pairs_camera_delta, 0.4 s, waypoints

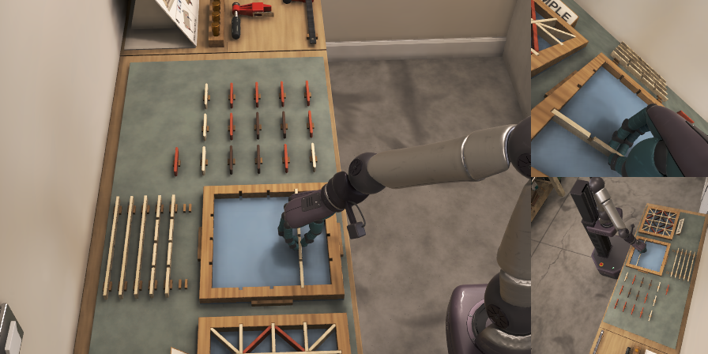R 70 131 1474, -3 62 79, -100 -1 -3, 1, tips 15 39 124, 24 55 125, 6 55 125, -10 42 56, -22 42 51. Base. Camera 1254, -2 -64 -77

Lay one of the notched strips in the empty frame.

position x=+0 y=-1 z=+0 grip=+7 thumb thumb_x=+0 thumb_y=-5 thumb_z=+0 index index_x=+0 index_y=+5 index_z=+0 middle middle_x=+0 middle_y=+5 middle_z=+0 ring ring_x=+0 ring_y=+0 ring_z=+0 little little_x=+0 little_y=+0 little_z=+0 | base forward=+0 left=+0 turn_left=+0.0
